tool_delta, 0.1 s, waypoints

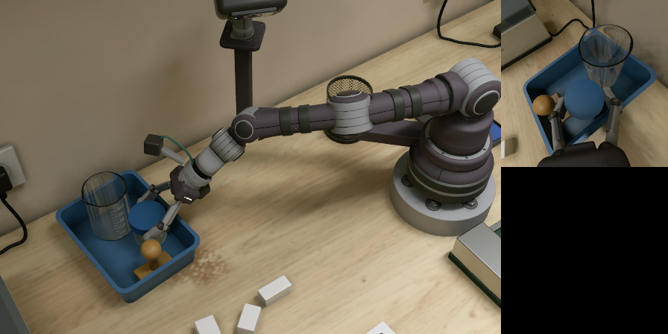R -169 891 679, -69 70 -17, -25 0 97, 57. Camera 951, -1 75 66, 100 1 0

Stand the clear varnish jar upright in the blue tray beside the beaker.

R494500506500500500490
